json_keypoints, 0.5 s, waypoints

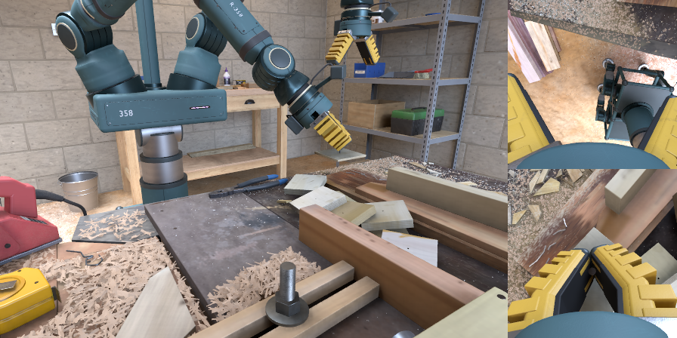R 671 200 909, 49 51 -71, 72 -69 0, 0. L 534 358 1051, 0 0 -100, 0 -100 0, 87. Camera 1129 -266 1049, -83 48 -30, 50 86 -2
{"right": {"points": [612.1, 138.7, 993.7, 663.3, 207.3, 909.1, 677.7, 193.5, 909.0]}, "left": {"points": [534.5, 358.3, 1171.2, 534.5, 304.9, 1051.1, 534.5, 411.9, 1051.2]}}

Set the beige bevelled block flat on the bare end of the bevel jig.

{"right": {"points": [604.2, 182.0, 945.5, 652.0, 253.2, 861.0, 667.1, 240.1, 860.9]}, "left": {"points": [534.8, 358.2, 1171.4, 534.8, 304.7, 1051.4, 534.8, 411.7, 1051.4]}}
